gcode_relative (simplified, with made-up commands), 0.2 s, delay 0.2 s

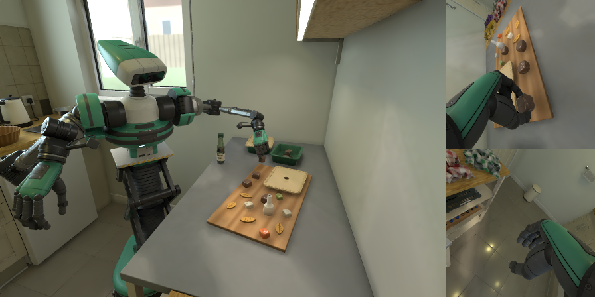R 520 -349 177, 0 -1 -100, 78 -63 0, 40, tips 15 19 124, 21 74 125, 4 74 126, -12 75 122, -27 77 109. L 340 512 71, 21 21 -96, -70 72 0, 18, tips 15 -23 124, 15 -69 126, 6 -44 65, -10 -40 59, -21 -40 53. Base. Camera 1139 -245 540, -78 51 -36, 55 84 0

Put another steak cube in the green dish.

T1 G91 G1 X0.0 Y0.0 Z0.0 A0.0 B0.0 C0.0 S39.9
T2 G91 G1 X-9.1 Y45.5 Z1.1 A0.0 B-0.1 C-3.6 S3.4
T2 M100 (ring) 0.2 -2.5 -1.5
